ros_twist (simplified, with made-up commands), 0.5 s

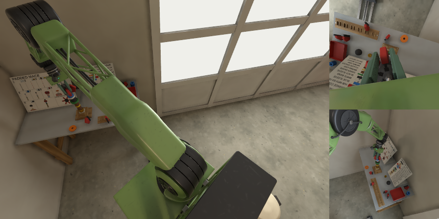R 961 107 307, -34 0 -94, 0 100 0, 28. Base. Camera -7 143 1066, 43 -42 -80, -70 -71 0

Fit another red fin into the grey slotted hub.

twist: {linear: {x: 0.012, y: -0.042, z: 0.067}, angular: {x: 0.00, y: -0.03, z: 0.04}}
gripper: {position: 0.028}
cmd_vel: {linear: {x: 0.000, y: 0.000}, angular: {z: 0.000}}
